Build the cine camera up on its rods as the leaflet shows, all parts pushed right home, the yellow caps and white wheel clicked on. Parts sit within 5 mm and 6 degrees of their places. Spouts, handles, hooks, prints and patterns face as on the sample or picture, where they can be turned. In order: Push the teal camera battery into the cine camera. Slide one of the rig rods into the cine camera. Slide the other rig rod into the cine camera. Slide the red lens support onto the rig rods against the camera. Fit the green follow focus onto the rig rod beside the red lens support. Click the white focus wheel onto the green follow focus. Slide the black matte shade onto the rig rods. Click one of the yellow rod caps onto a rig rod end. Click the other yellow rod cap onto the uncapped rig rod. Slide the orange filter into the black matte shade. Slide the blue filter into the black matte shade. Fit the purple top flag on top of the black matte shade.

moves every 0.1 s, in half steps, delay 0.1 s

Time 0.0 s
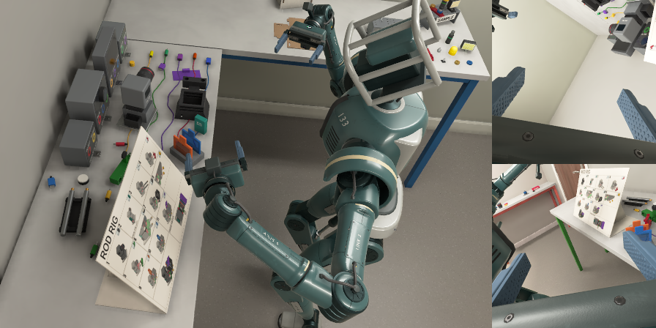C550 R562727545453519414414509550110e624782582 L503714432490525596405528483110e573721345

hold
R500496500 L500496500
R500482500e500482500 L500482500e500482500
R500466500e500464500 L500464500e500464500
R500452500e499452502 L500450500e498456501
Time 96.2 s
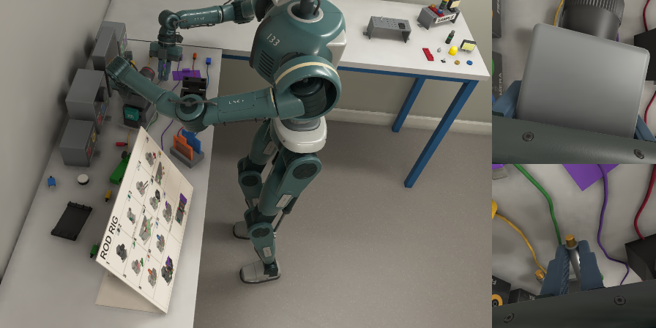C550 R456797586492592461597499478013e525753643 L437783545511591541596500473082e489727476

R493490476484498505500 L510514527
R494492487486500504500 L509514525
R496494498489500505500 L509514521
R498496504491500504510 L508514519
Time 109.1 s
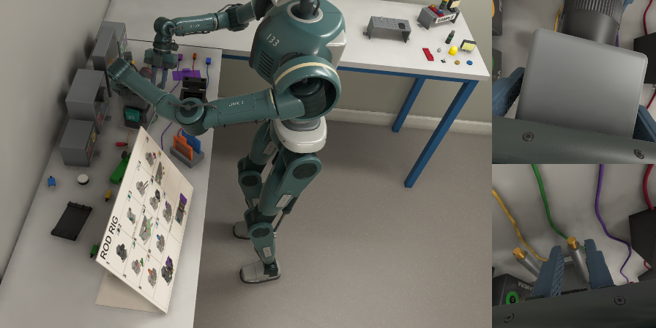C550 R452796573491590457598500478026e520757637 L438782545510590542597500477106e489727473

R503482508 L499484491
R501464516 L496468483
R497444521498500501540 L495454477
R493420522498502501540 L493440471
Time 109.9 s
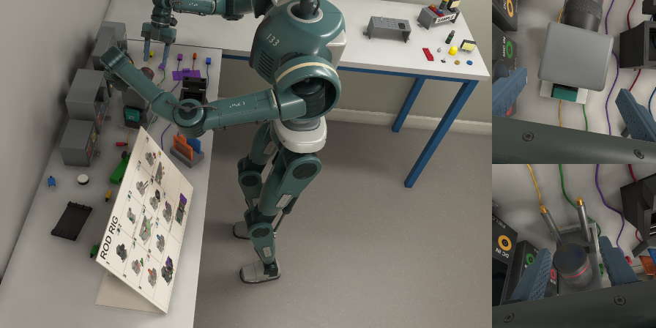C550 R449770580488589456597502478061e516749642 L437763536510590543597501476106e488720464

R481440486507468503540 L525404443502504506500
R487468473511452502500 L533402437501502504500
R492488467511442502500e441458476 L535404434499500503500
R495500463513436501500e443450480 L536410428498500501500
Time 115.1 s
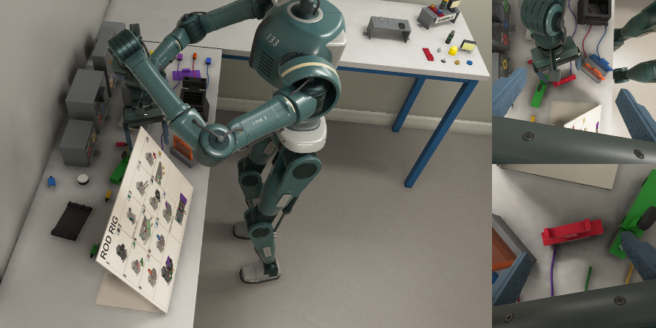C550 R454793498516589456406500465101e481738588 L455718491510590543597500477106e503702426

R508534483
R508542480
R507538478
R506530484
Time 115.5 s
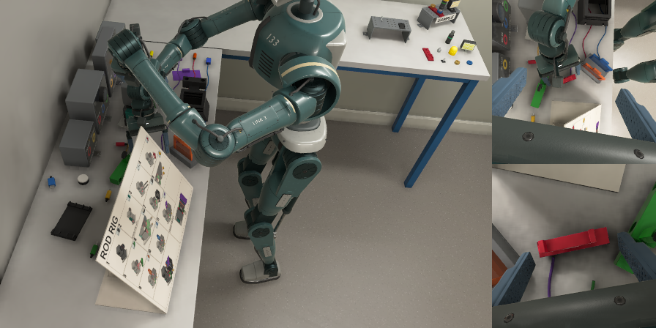C550 R455800494516589457406500465098e482740584 L455718491510590543597500477106e503702426

R504518492501500502500
R501508497
hold
hold
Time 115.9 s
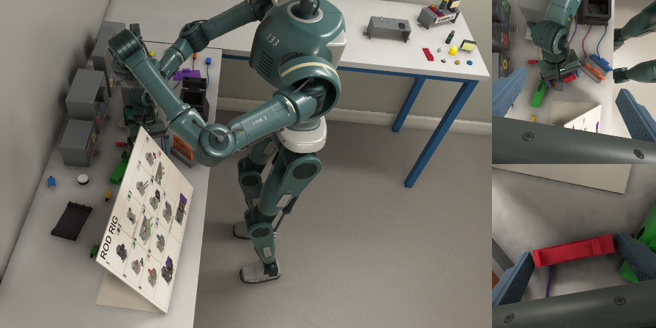C550 R456803493516589457407500464098e483742581 L455718491510590543597500477106e503702426

R500500500500500500475
hold
hold
hold
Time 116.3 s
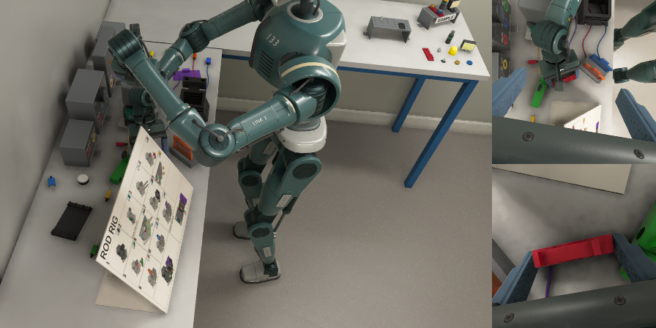C550 R456803493516589457407500464085e483742581 L455718491510590543597500477106e503702426

hold
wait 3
R500492500
R501480502498500501500
R503454505493504504500
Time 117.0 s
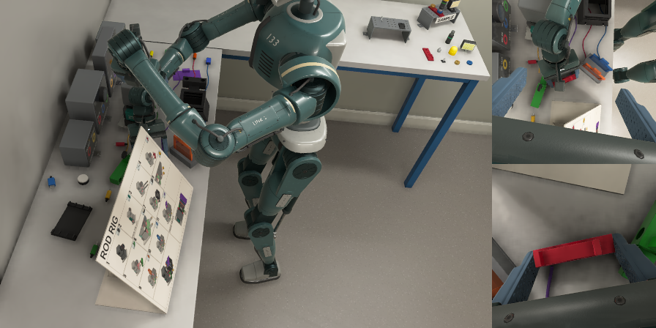C550 R456801493516589457407499465085e483741582 L455718491510590543597500477106e503702426

R506432508491510508500
R507404514487516513500
R510384519482520517500e493482577
R513374527480522520500
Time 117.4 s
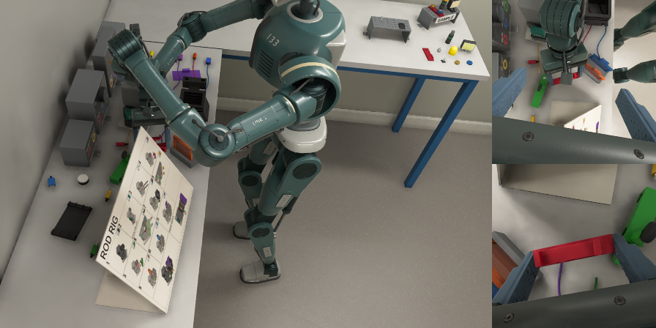C550 R457786495505586449404489473085e481739591 L455718491510590543597500477106e503702426

R519380536483522521500 L499500503
R524394554491516518500 L497508509
R528412575498512516500 L492520520
R530436600507506510500 L482540538
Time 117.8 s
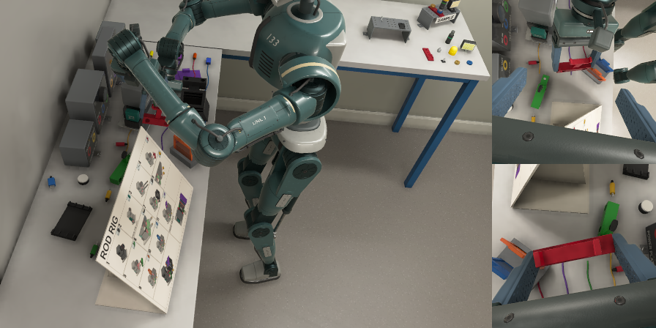C550 R461762504485580442404474488085e481733607 L455719492510590543597500477106e503702426

R534454617512502507500 L474558555
R532466625515500504500 L465574571
R527474628513500501500 L462584580
R515490627507504496500 L461588583500500500500
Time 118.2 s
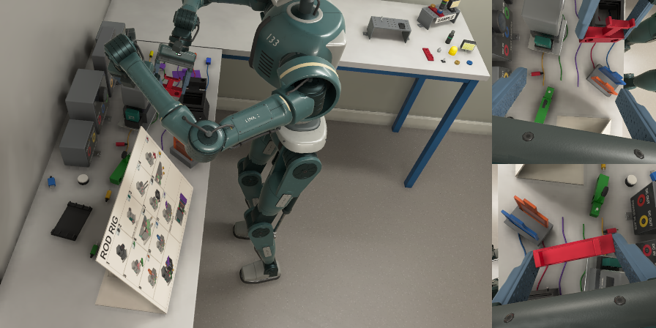C550 R467752528479583448406469489085e486726627 L449732505510590543597500477106e498707433

R500506627502508492500 L461586583
R485522625497512488500 L460588584
R473534623492514484500 L461586583500500500500
R468544619489516483500 L466578575
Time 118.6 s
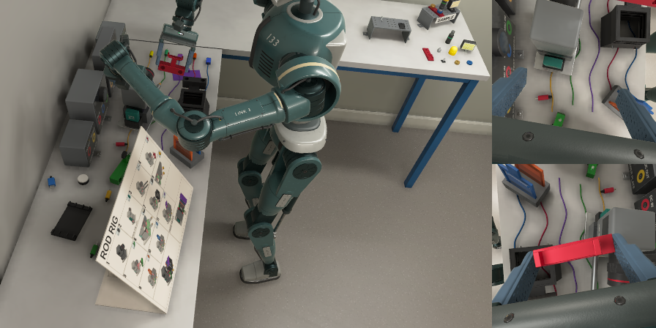C550 R466755558481584448403477497085e508719653 L440752524511590542597499477106e490715452

R464550612489518483500 L471568565
R461564593495518484500 L478548546
R459580573502516484500 L485532529
R457600550506514484500 L492516513
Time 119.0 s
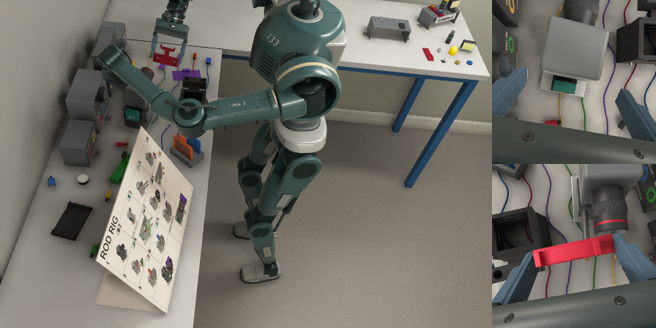C550 R459766576484583446401487509085e520716660 L436763534511590542597499476106e488718462

R454610533509514485500e472534480
R458606523510514486500
R464590519509512489500
R476566514506510491500
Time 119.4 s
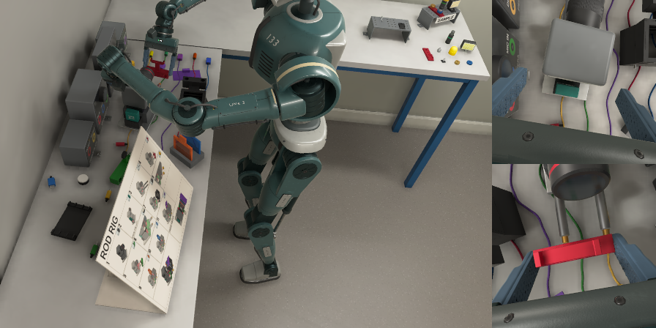C550 R450788583489587453402497518085e515723656 L435764535510590542597500476106e488719464

R484542508504506495500
R492518503
hold
hold
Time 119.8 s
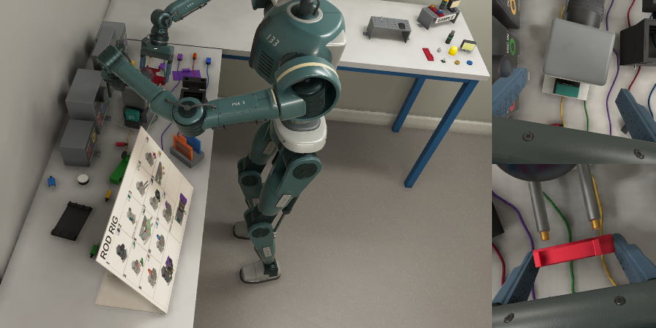C550 R448796585490589455402500521085e512727652 L435764535510590542597500477106e488719464

hold
R500500500
L501504502
L502510506
L503524512
L504538521
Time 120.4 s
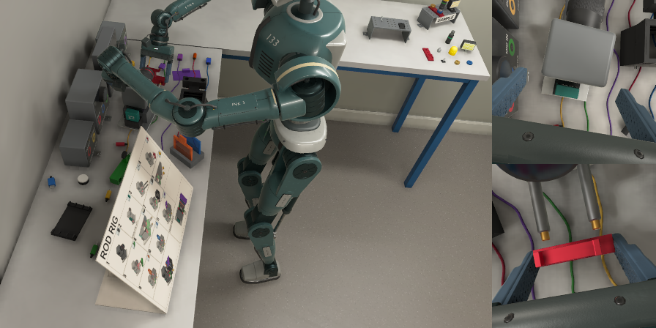C550 R448796585490589455402500521085e512727652 L435765536510590542597500477106e488719465

L505548526
L506552527
L508552526
L507550524
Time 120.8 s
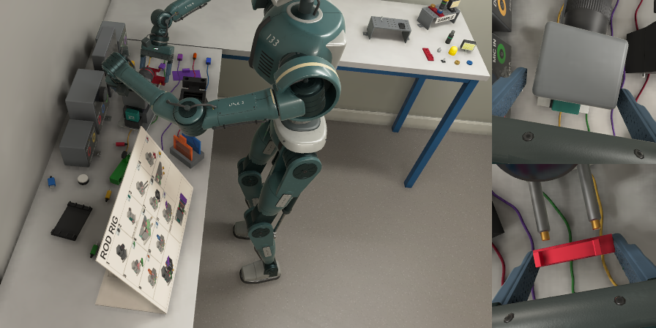C550 R448796585490589455402500521085e512727652 L437775541511590542597500476106e488723469

L504538521
L503526512
L502512506
hold
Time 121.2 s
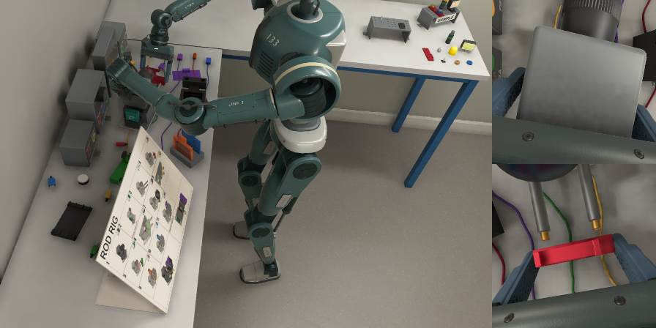C550 R448796585490589455402500521085e512727652 L437782545510590542597500476106e489727473

hold
L500500500502500499464
hold
L500500500500500500500
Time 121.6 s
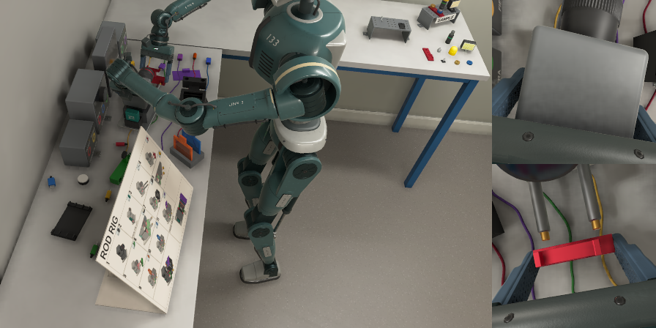C550 R448796585490589455402500521085e512727652 L437783545511590543597500476097e489727473

L500500500
hold
hold
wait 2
R498498494 L500502500
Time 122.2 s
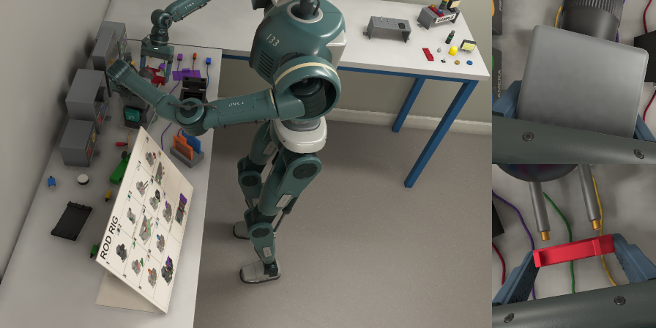C550 R448796585490589455402500521085e512727652 L437783545510590543597500476082e489727473

R496496486
R495496477 L500504500
R493498476499502498500 L500506500
R495498477
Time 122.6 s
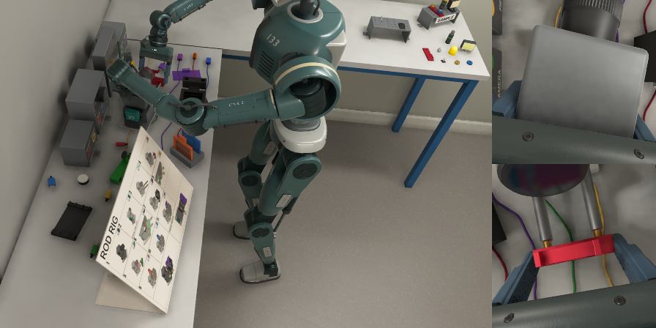C550 R447795582490589455402500521085e510728651 L437783545510590543597500476082e489727473

R493498476 L500508500
R495498477497498502500 L500510500502500499500
R495496482
R496498486 L500512500
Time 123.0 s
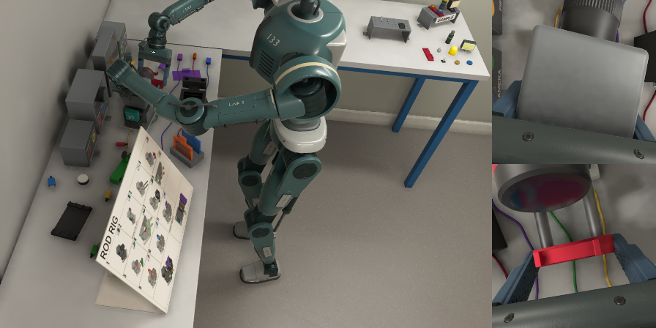C550 R446795579490589456402500522085e508729650 L437783545510590543597500476082e489727473

R497498488
hold
hold
R496498486
R494498480
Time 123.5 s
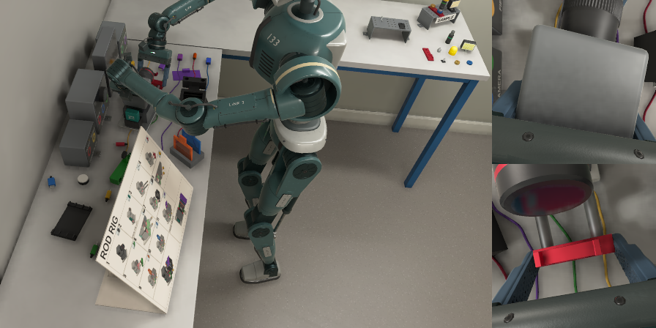C550 R446795579490589456402500522085e508729649 L437783545510590543597500476082e489727473

R493496471
R493496468
R492498469 L500512500
R493498476
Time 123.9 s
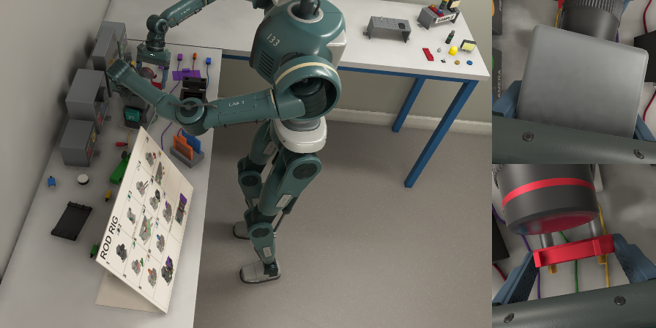C550 R445795575490589456402500521085e506730647 L437783545510590543597500476082e489727473

R495498484
hold
hold
R496498486
R494498480
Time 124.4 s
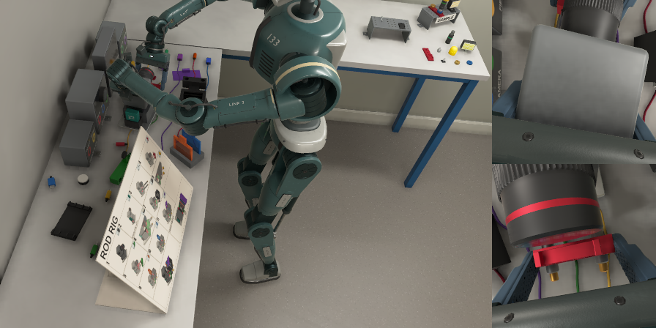C550 R445795573490589456402500521085e505731646 L437783545510590543597500476082e489727473

R492498474
R490498471
R491498472
R492498477
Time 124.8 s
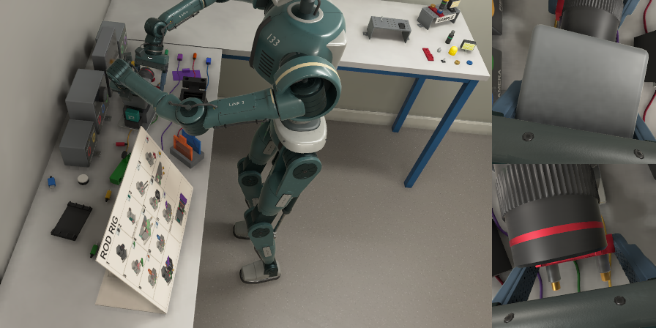C550 R444795570490589456402500521085e503732644 L437783545510590543597500476082e489727473

hold
R495498489
hold
hold
R498498497498500501510
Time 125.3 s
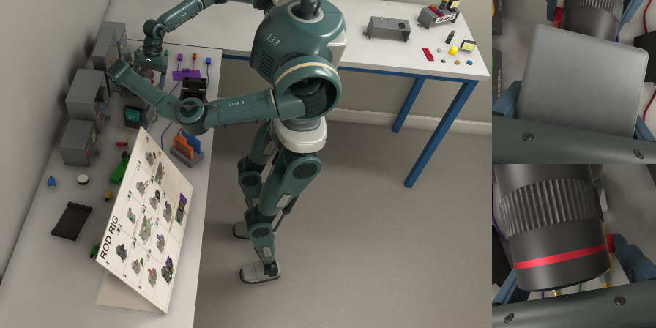C550 R444795568490589456402500521085e502732643 L437783545510590543597500476082e489727473

R500498500498500501509
R502504506496500501500
R501506509487500502500
R502506513476500504500
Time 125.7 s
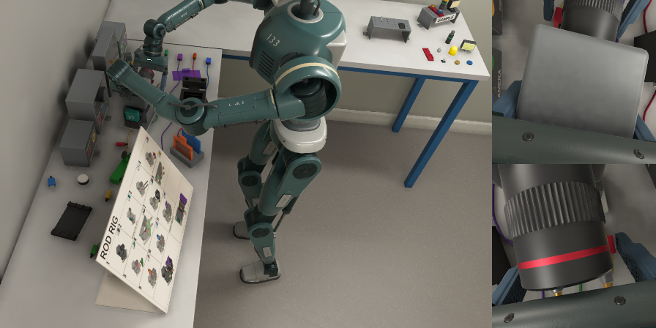C550 R444795568490588454402499521094e503732644 L437783545510590543597500476082e489727473

R505506518467502508500
R504506521462502508500
R503506522465502509500
R501504516473500506500
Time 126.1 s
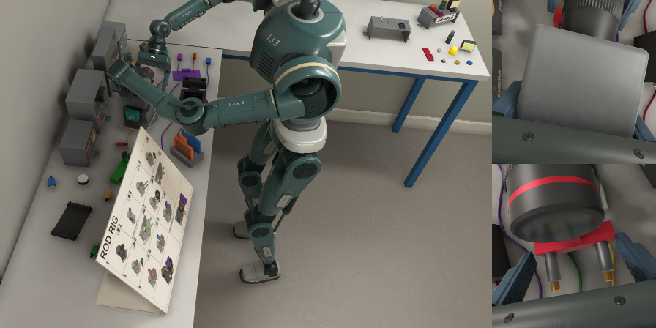C550 R445796571486576437402500521094e511734649 L437783545510590543597500476082e489727473

R501502512482500505500
R499502506489500502500
hold
hold
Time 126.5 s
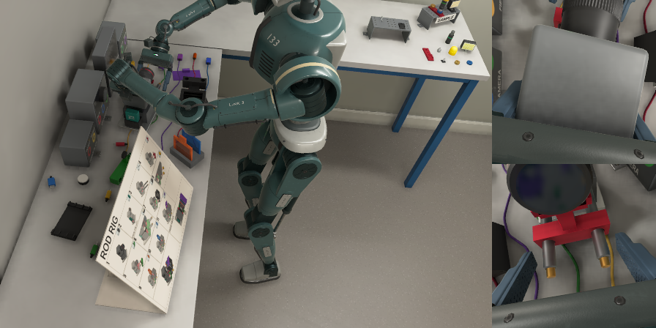C550 R446797574483565426402500522094e516736651 L437783545510590543597500476082e489727473

R499500498500500500481
hold
hold
hold
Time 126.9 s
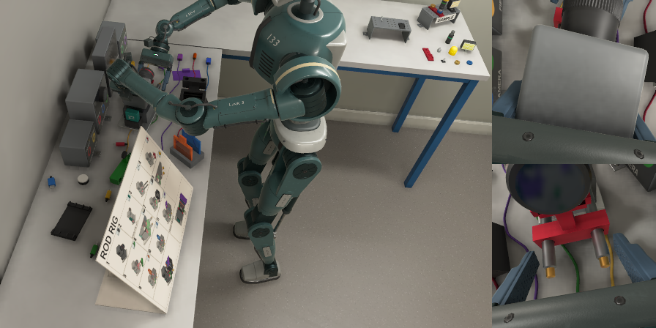C550 R445797574483565426402500522080e516736650 L437783545510590543597500476082e489727473

hold
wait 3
R497504499
hold
hold
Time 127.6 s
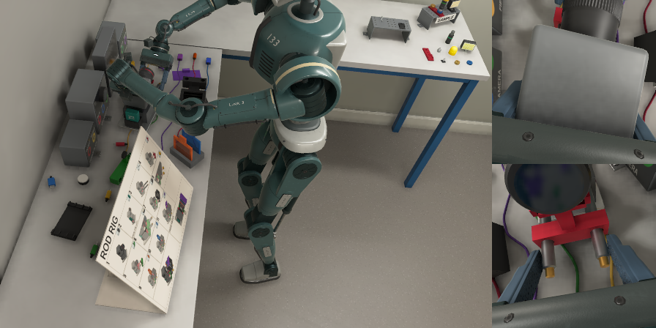C550 R445797574483565426402500522075e516736650 L437783545510590543597500476082e489727473

hold
R498500497
R496500491
R496500483
R494502480
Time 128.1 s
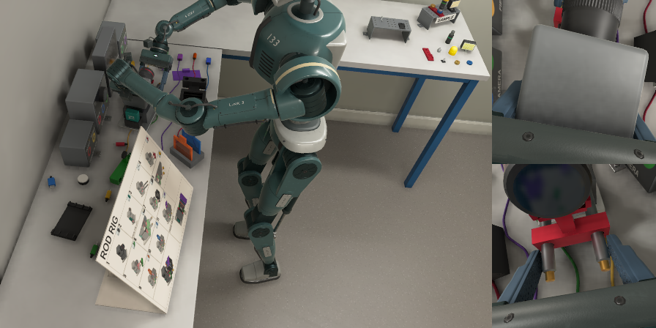C550 R445797572483565426402500522075e515737650 L437783545510590543597500476082e489727473

R492500477
R492500469
R493500468
R492500469
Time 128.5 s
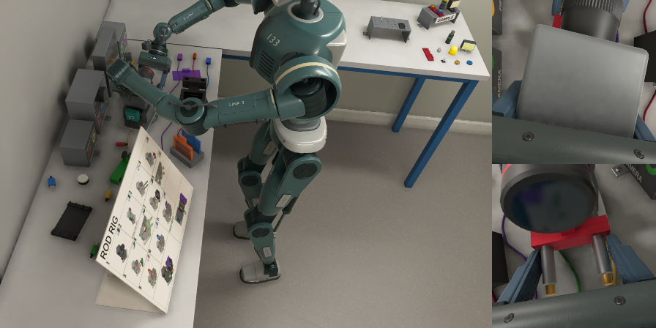C550 R444797568483566426402500522075e513738648 L437783545510590543597500476082e489727473

R492500474
R494500480
R497500485
hold
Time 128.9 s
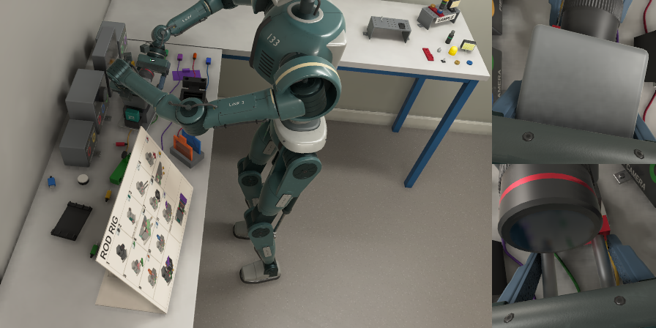C550 R443797565483565426402499521075e511739646 L437783545510590543597500476082e489727473

hold
hold
R496500491
R495500484
R493502478
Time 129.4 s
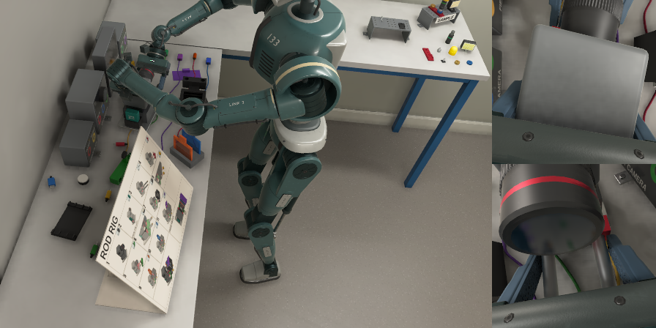C550 R443797565484565426402499521075e511739646 L437783545510590543597500476082e489727473

R492500474
R493500471
R492500469
R492500474
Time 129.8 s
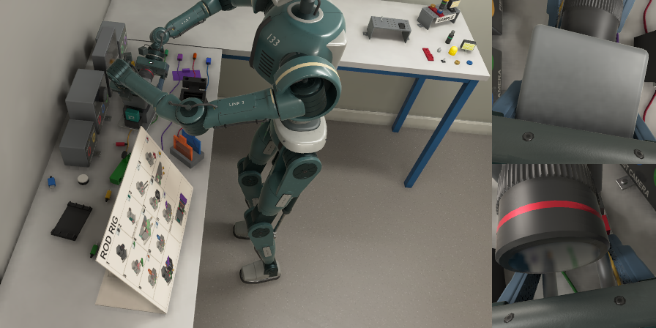C550 R442797562484566426402499521075e510740644 L437783545510590543597500476082e489727473

R494500480
R496498479
hold
hold
R499498491
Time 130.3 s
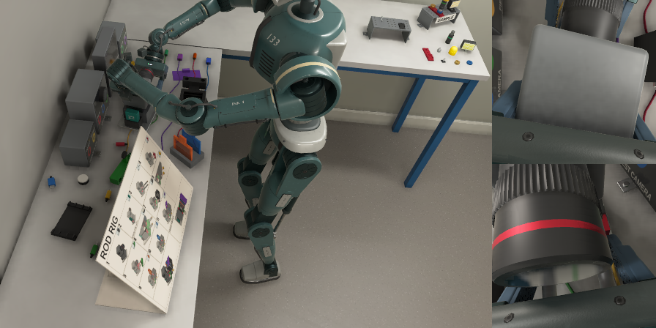C550 R442797561484566427402499521075e508740643 L437783545510590543597500476082e489727473

R501498502
R501500504
hold
hold
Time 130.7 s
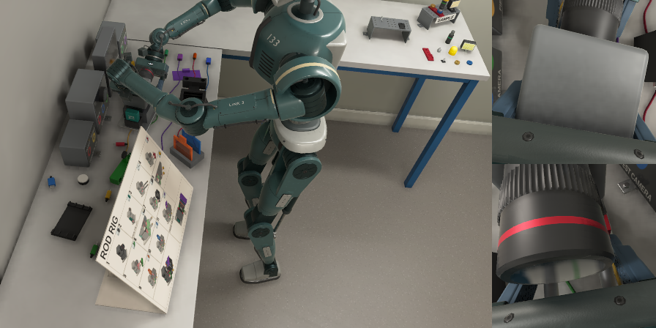C550 R442797561484565426402500521075e509740644 L437783545510590543597500476082e489727473

hold
R498500501
hold
R499500503
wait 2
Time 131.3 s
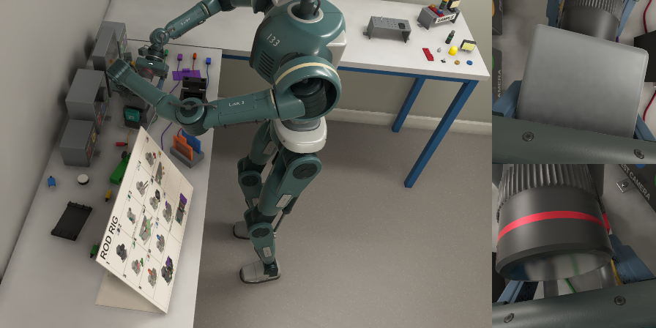C550 R442797561483565426402500522075e510740644 L437783545510590543597500476082e489727473

hold
L500506500
L500500500500500500524
hold
hold
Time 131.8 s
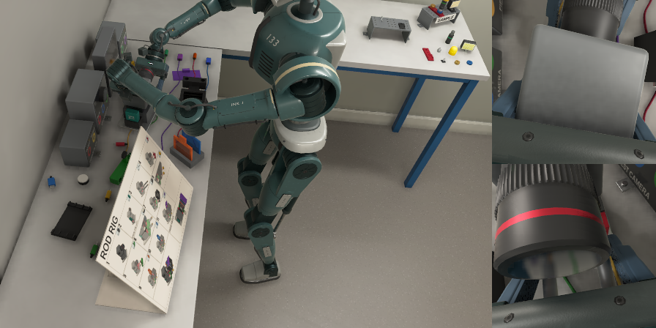C550 R442797561483565426402500522075e510740645 L437783545510590543597501476087e489727473

hold
hold
hold
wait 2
R502500506500500500511 L499492496
